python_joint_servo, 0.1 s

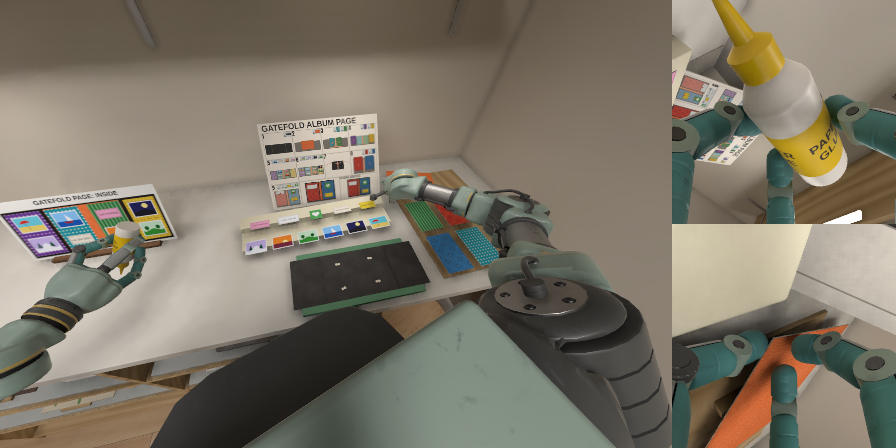R joints 42 60 -56 82 39 -63 90, 602 -568 30, 61 -43 -67, 55 -38 75, 17, tips 0 -21 147, 12 7 147, -12 7 147. L joints 44 66 -62 126 4 -31 -30, 552 212 216, 85 -49 -19, 53 77 36, 34, tips 0 36 147, 18 -9 145, -15 -12 145. Torso joints 417. Base. Head -29 49. Camera 94 -38 610, 58 -31 -75, -48 -88 0
right.servo_j([0.730, 1.045, -0.984, 1.430, 0.681, -1.103, 1.578])
right.gripper.move(0.017)
right.move_thumb(0.000, -0.021, 0.147)
right.move_index(0.012, 0.007, 0.147)
right.move_middle(-0.012, 0.007, 0.147)
left.servo_j([0.762, 1.159, -1.087, 2.194, 0.073, -0.533, -0.532])
left.gripper.move(0.034)
left.move_thumb(0.000, 0.036, 0.147)
left.move_index(0.018, -0.009, 0.145)
left.move_middle(-0.015, -0.012, 0.145)
torso.move(0.417)
base.move(0.000, 0.000, 0.000)
head.move(-0.498, 0.850)

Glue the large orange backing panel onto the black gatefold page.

right.servo_j([0.729, 1.047, -0.983, 1.436, 0.683, -1.107, 1.581])
right.gripper.move(0.011)
right.move_index(0.008, 0.005, 0.147)
right.move_middle(-0.008, 0.004, 0.147)
left.gripper.move(0.019)
left.move_thumb(0.000, 0.012, 0.138)
left.move_index(0.017, 0.001, 0.142)
left.move_middle(-0.009, 0.006, 0.138)
